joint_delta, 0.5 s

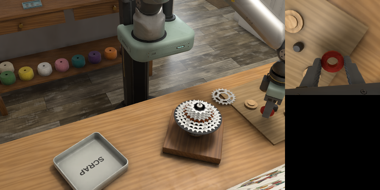R joints -3 50 14 66 -12 65 -21, 681 122 65, -1 0 -100, 62 -79 0, 41. Torso joints 452. Base. Camera 1123 -512 711, -68 30 -66, 41 91 0

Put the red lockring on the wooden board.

R478531482505507456573490
